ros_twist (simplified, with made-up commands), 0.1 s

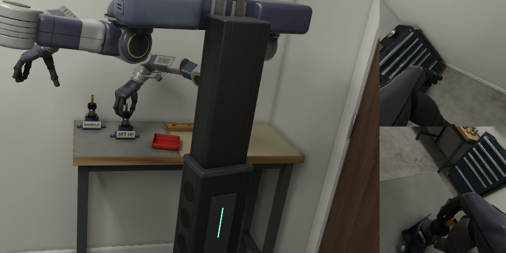R 559 37 104, 0 0 -100, -30 95 0, 28, tips 15 25 124, 24 69 125, 6 69 125, -10 40 64, -21 39 58. L 361 400 314, 11 -9 -99, -65 -76 0, 96, tips 15 12 123, 21 -106 124, 4 -106 125, -13 -107 122, -28 -104 102. Base. Camera -956 568 704, 81 -45 -37, -44 -89 11

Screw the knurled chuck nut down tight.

right_twist: {linear: {x: -0.004, y: 0.001, z: -0.008}, angular: {x: 0.00, y: 0.01, z: -1.23}}
right_gripper: {position: 0.013}
right_thumb: {thumb_x: 0.000, thumb_y: 0.000, thumb_z: 0.000}
right_index: {index_x: 0.001, index_y: -0.009, index_z: -0.002}
right_middle: {middle_x: 0.008, middle_y: -0.013, middle_z: -0.005}
right_ring: {ring_x: -0.001, ring_y: 0.000, ring_z: -0.012}
right_little: {little_x: 0.000, little_y: 0.000, little_z: 0.000}
left_twist: {linear: {x: 0.000, y: 0.000, z: 0.000}, angular: {x: 0.00, y: 0.00, z: 0.00}}
left_gripper: {position: 0.096}
left_thumb: {thumb_x: 0.000, thumb_y: 0.000, thumb_z: 0.000}
left_index: {index_x: 0.000, index_y: 0.000, index_z: 0.000}
left_middle: {middle_x: 0.000, middle_y: 0.000, middle_z: 0.000}
left_ring: {ring_x: 0.000, ring_y: 0.000, ring_z: 0.000}
left_little: {little_x: 0.000, little_y: 0.000, little_z: 0.000}
cmd_vel: {linear: {x: 0.000, y: 0.000}, angular: {z: 0.00}}
